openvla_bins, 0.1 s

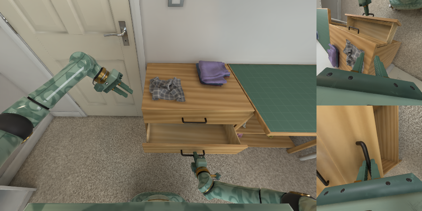R 229 308 733, 1 -30 95, -1 95 30, 11. L -150 -61 577, 64 47 60, -76 39 51, 30. Base. Head 0 52. Camera 1325, 0 -62 -78

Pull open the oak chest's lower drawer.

128 134 123 128 128 128 1 128 128 128 128 128 128 70 128 128 128 128 128
